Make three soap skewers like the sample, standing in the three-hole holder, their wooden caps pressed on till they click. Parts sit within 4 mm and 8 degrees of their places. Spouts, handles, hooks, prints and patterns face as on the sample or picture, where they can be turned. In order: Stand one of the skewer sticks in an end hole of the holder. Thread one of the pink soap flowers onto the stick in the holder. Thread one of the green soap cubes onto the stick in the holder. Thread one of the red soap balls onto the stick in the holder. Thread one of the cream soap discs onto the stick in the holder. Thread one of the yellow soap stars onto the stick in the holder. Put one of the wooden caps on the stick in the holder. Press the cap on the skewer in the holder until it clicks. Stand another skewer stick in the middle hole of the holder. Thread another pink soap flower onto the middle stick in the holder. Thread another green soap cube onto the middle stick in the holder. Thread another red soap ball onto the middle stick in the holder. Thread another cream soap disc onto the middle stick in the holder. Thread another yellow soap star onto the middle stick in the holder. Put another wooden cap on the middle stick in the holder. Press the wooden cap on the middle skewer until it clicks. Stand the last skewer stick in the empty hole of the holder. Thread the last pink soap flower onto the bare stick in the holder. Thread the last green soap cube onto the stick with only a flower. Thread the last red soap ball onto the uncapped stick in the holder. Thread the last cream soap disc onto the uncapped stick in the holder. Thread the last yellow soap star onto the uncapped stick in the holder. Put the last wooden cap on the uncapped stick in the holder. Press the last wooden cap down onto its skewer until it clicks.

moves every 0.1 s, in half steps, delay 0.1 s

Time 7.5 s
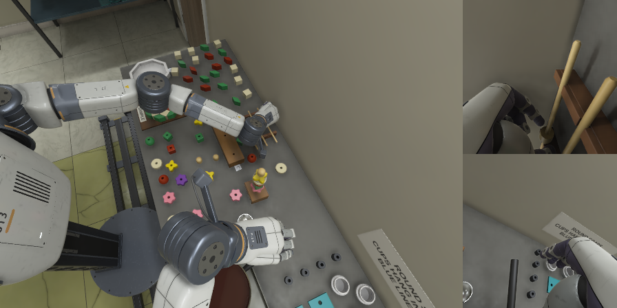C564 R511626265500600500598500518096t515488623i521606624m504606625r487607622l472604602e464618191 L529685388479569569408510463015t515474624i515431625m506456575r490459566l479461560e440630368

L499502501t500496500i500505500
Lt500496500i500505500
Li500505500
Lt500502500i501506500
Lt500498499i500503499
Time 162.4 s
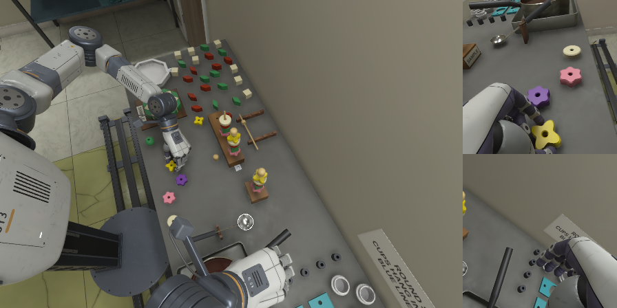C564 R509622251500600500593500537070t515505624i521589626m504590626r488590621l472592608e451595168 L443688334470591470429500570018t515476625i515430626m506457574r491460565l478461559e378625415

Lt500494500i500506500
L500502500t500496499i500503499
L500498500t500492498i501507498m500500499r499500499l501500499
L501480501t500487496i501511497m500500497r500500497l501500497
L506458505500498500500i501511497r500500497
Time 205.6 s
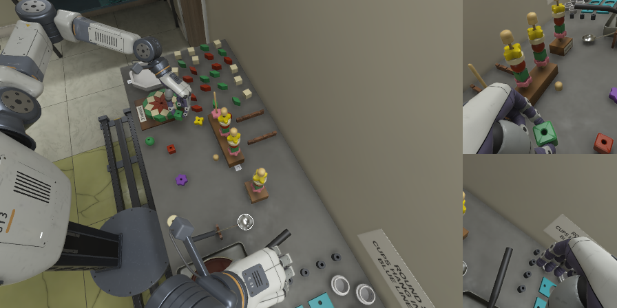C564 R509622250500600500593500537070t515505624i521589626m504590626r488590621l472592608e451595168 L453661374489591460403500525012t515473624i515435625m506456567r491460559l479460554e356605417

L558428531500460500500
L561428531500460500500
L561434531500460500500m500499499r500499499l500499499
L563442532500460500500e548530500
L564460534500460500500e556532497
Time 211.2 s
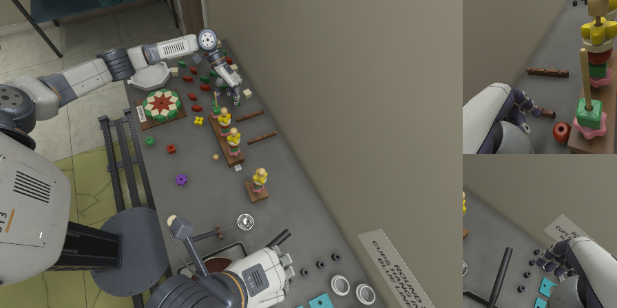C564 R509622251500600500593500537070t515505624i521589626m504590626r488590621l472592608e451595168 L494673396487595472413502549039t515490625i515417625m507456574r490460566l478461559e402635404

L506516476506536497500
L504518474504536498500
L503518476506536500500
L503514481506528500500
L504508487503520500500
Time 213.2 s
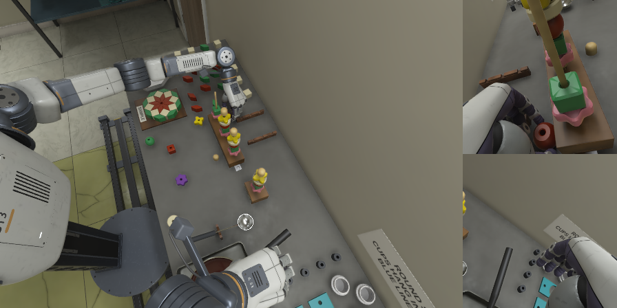C564 R509622250500600500593500537070t515505624i521589626m504590626r488590621l472592608e451595168 L495687389479597484440500580020t515479625i515431626m507456574r490460566l478461559e416636394

L500498500t500497499i500504499l501500500
L500480500t500494498i501506498m500500497r500500497l501500498
L500460500
L500438500501498499500t501492499i501507499m500500497r500500497l500500497
L499426499500496500500m500500497r500500497
L499410499500490500500m500500497l500500498
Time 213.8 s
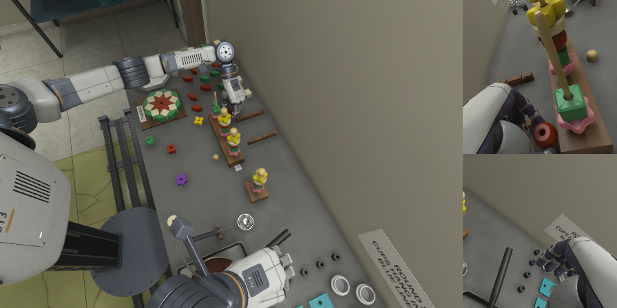C564 R509622251500600500593500537070t515505624i521589626m504590626r488590621l472592608e451595168 L495680389479597484440500580019t515478624i515432625m507456571r490460563l479461557e415634396

L496400499500486500500e480468528
L494394497500482500500m500500498r500499498l500499498e476464530
L493394496500480500500e479464527
L488394492500478500500e476468524
L484402488499478501500e473474521
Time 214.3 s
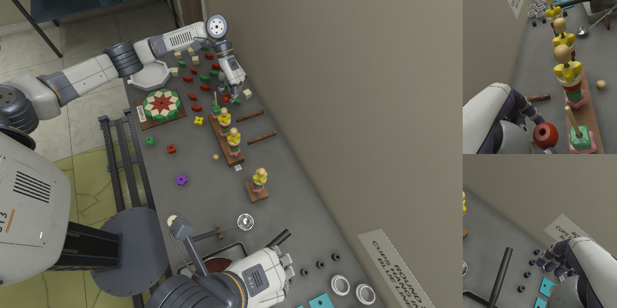C564 R509622251500600500593500537070t515505624i521589626m504590626r488590621l472592608e451595168 L494658388481597483431500573018t515478624i515432626m507456567r490459560l479460554e410627402

L482422487499484501500e480478517
L484450488499490501500
L490474493499494499500
L497492497
hold
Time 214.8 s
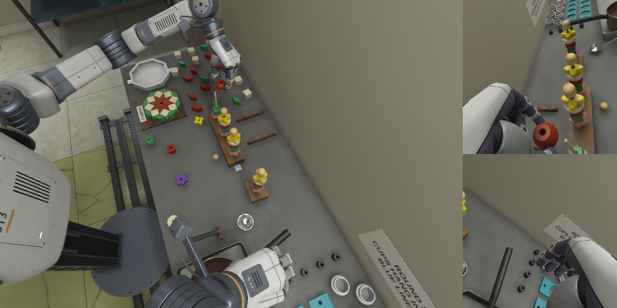C564 R509622250500600500593500537070t515505624i521589626m504590626r488590621l472592608e451595168 L490638385484597480421500562018t515478624i515432626m507456567r490459559l478460554e406622406

hold
hold
L485502492500500503500
L472506486
L473510489
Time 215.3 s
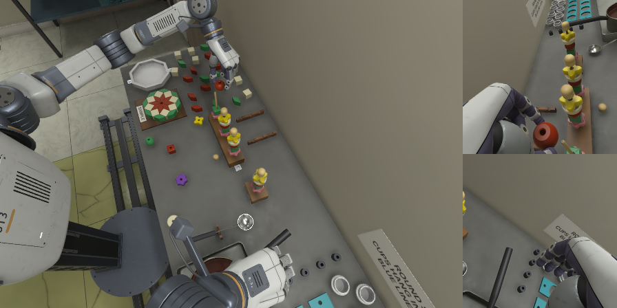C564 R509622250500600500593500537070t515505624i521589626m504590626r488590621l472592608e451595168 L489638385484597479421500562018t515478624i515432626m507456567r490459559l478460554e405622407

L483514492499500501500
L491516498
L496520499
L496524499
L496530499
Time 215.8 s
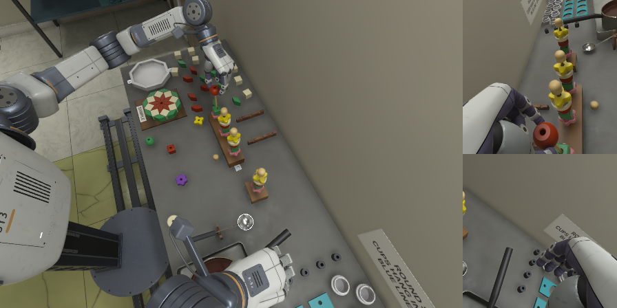C564 R509622250500600500593500537070t515505624i521589626m504590626r488590621l472592608e451595168 L485642383483596479421499562018t515478624i515432626m507456567r490459559l478460554e400624409

L497546500
L500562500
L503570500
L503566500
L503550500
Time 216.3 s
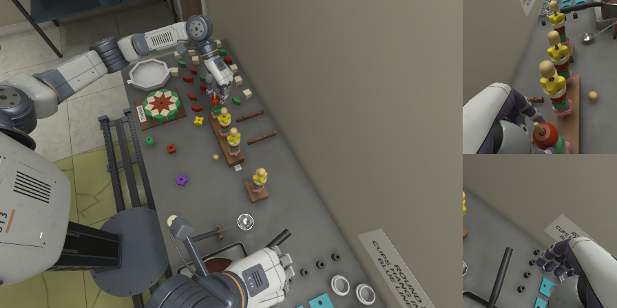C564 R509622251500600500593500537070t515505624i521589626m504590626r488590621l472592608e451595168 L485656383483596479421499562018t515478624i515432626m507456567r490459559l478460554e397629408

L501530499
L500512500
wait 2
L500500500
hold
Lt500497499i500504499
L500502500t501500500i500501500
Lt500502500i500498500
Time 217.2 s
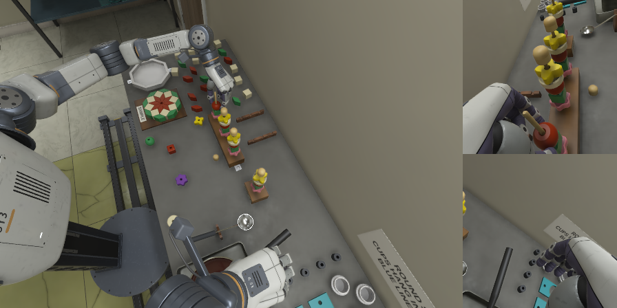C564 R509622251500600500593500537070t515505624i521589626m504590626r488590621l472592608e451595168 L485661383483596479421499562018t515478624i515432626m507456567r490459559l478460554e397631408

Lt500504500i500495500
L500488500t499510500i500488500m500500502r500500502l500500501
L500466500t500515500i500483500m500500504r500501504l500501503
L501438499t500510500m500500505r500501505l500501504e509472505
L501418499m500500505l501501504
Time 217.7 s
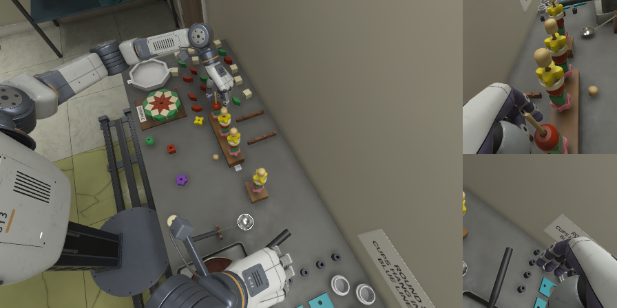C564 R509622251500600500593500537070t515505624i521589626m504590626r488590621l472592608e451595168 L485659383483596479421499562035t515488625i515420626m507456569r491459561l478460555e397631408

L491416492i500499500l500500502
L476428479r499500502l500500502
L457456458499500501500l500500501
L440488438497500503500r500500501
L434514418494500503500
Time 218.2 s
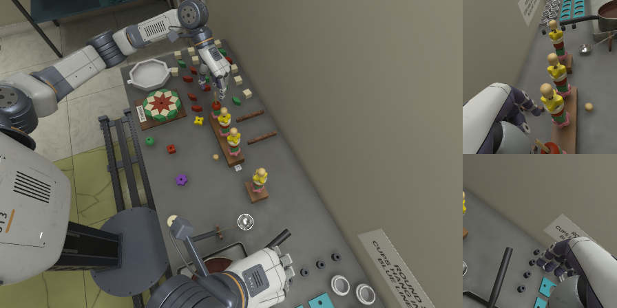C564 R509622250500600500593500537070t515505624i521589626m504590626r488590621l472592608e451595168 L482642380483596479421499562043t515493624i515414626m507456574r490460566l478461559e396624410

L440528408494500503500
L451536405494500503500
L462540401494500503500
L469544400494500503500
L474546398496500504500e510520492
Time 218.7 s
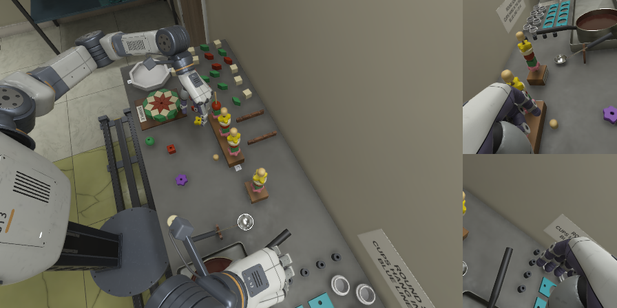C564 R509622251500600500593500537070t515505624i521589626m504590626r488590621l472592608e451595168 L468647358481595476421499561043t515493624i515414626m507456574r490460566l478461559e386627412

L475548399496500504500
L478546399494500503500
L478546399
L478548399496500502500
L478548399496500502500
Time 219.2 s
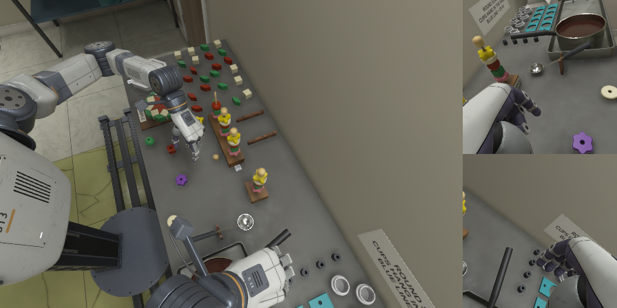C564 R509622250500600500593500537070t515505624i521589626m504590626r488590621l472592608e451595168 L461658333478594473421499561043t515493624i515414626m507456574r490460566l478461559e391634409

L478546399494500503500
L478546399
L476546398496500502500
L477548401496500502500
L477546401497500503500
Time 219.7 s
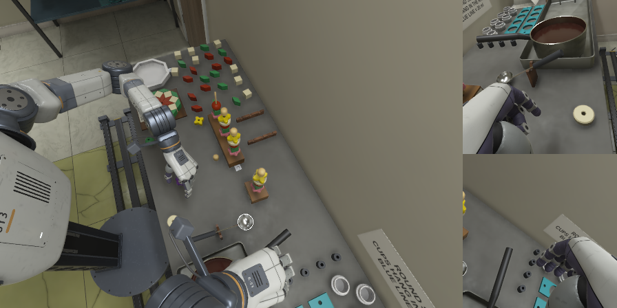C564 R509622251500600500593500537070t515505624i521589626m504590626r488590621l472592608e451595168 L455671304476592469421500562043t515493624i515414626m507456574r490460566l478461559e400647399

L481540413497500503500
L485530433
L491520459497500500500
hold
L498502496
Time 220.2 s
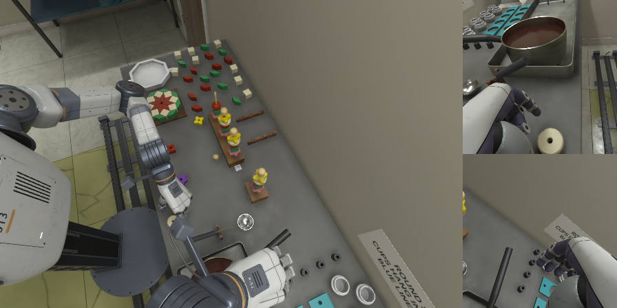C564 R509622250500600500593500537070t515505624i521589626m504590626r488590621l472592608e451595168 L450680285474591467421500562043t515493624i515414626m507456574r490460566l478461559e406657387

hold
L500500500
L500502500t500496500i500503500
L501512501
L501524501t500496500
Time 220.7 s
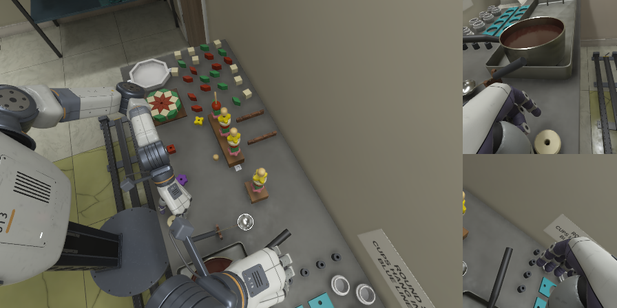C564 R509622250500600500593500537070t515505624i521589626m504590626r488590621l472592608e451595168 L450681284474591467421500562040t515491624i515415626m507456574r490460566l478461559e406658387

L500532500t500496500i500503500
L500530500i500503500
L500524500t500497500i500503500
L500520500t500497500i500504500
Lt500496500i500505500
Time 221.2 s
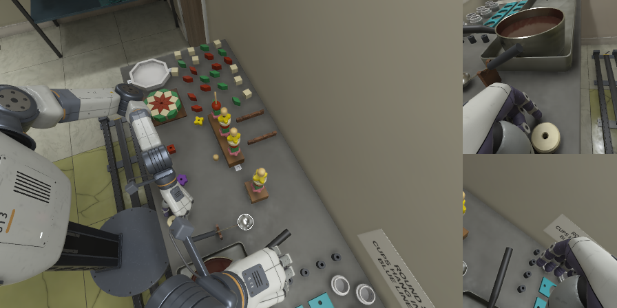C564 R509622250500600500593500537070t515505624i521589626m504590626r488590621l472592608e451595168 L450687285474591467421500562033t515486624i515419626m507456574r490460566l478461559e403660387

L500504500t500496500i500505500
L500504500i500506500
Lt500496500i500507500
Lt500495500i500507500
Lt499495500i500507500
